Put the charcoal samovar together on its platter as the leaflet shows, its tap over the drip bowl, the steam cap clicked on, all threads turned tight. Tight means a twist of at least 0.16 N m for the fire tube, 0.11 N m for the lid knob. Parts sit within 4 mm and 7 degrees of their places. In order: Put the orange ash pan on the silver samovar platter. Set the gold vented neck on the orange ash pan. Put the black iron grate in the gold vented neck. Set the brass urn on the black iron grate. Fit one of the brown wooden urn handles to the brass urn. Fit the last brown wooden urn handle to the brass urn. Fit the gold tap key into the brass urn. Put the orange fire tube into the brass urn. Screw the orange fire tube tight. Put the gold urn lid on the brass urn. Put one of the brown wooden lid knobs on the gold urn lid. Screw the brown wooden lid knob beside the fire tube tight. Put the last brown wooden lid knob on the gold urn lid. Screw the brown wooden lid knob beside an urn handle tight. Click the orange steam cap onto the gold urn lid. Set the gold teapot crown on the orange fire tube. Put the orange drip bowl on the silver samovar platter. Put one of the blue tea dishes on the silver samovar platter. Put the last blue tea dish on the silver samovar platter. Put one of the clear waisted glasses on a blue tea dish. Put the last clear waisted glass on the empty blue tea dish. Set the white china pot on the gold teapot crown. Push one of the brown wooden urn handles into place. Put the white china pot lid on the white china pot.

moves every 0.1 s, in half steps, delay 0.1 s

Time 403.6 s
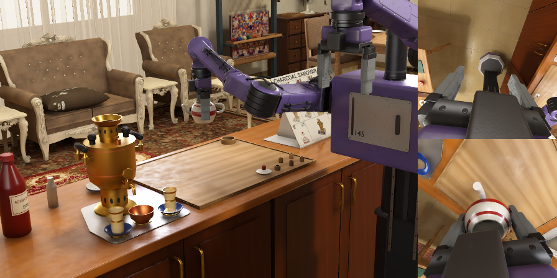C517 R489626738500600500481500598085e534599672 L569569563500600500430500572094e629558602

R455424491500452502500e496436524
R455424491500452502500
R457424491500450502500
R459426491500452500500
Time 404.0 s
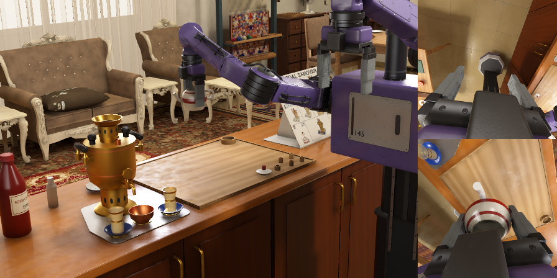C517 R482615737500600500456500590085e532590675 L569569563500600500430500572094e629558602

R461430491500454500500
R465442493500462500500
R473454494500470502500
R482468495500480502500
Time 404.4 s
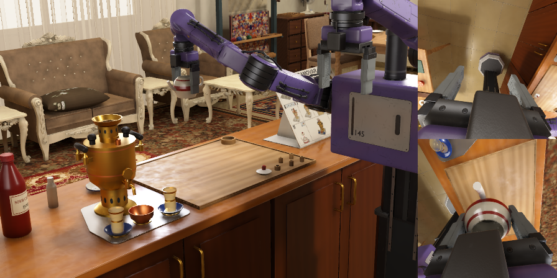C517 R476604735501600500436500577085e532581681 L569569563500600500430500572094e629558602

R488478497500486502500
hold
hold
hold
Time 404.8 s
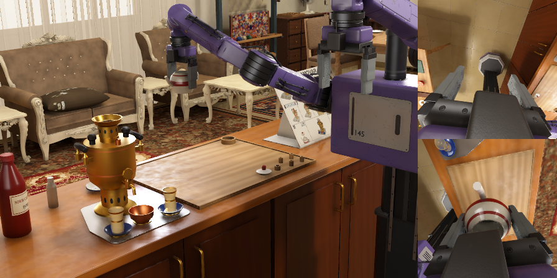C517 R474601735500600500430500572085e532578683 L569569563500600500430500572094e629558602

R500498500
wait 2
B503500500
B510500500
B522500500
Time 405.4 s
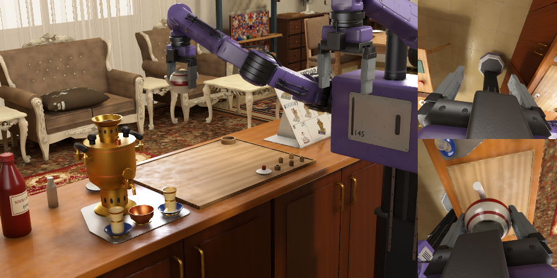C517 R474601735500600500430500572085e532578683 L569569563500600500430500572094e629558602

B534500500
R493502490500500498500 B546500501
B555500501
B563500501
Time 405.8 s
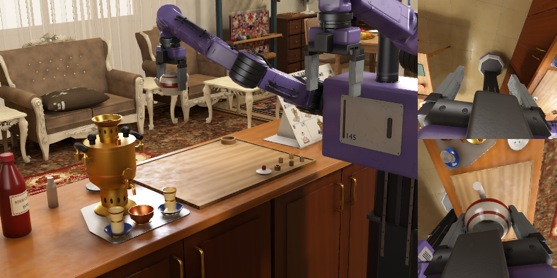C517 R464601725500600500430500571085e523578675 L559569553500600500430500572094e620558594

B567500500
B570500501
B571500501
B569500501
